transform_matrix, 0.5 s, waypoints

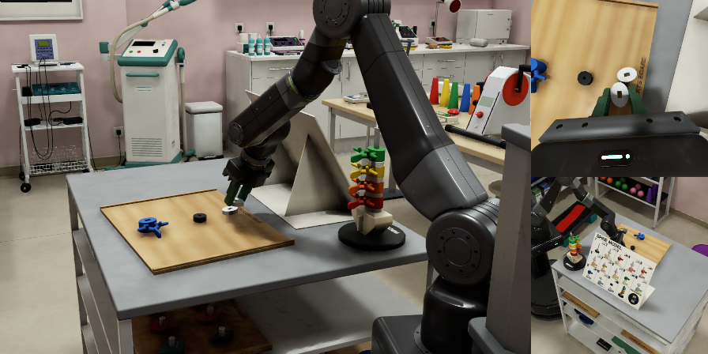R 597 349 60, 40 31 -86, 62 -79 0, 32. Base. Camera -787 415 528, 95 -9 -29, -10 -100 0
matrix: 0.679 0.617 0.397 0.597 0.535 -0.787 0.307 0.349 0.502 0.004 -0.865 0.060; gripper: 0.032
base: 0.000 0.000 0.000

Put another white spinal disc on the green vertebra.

matrix: 0.770 0.461 0.442 0.527 0.401 -0.887 0.228 0.259 0.497 0.001 -0.868 0.216; gripper: 0.000
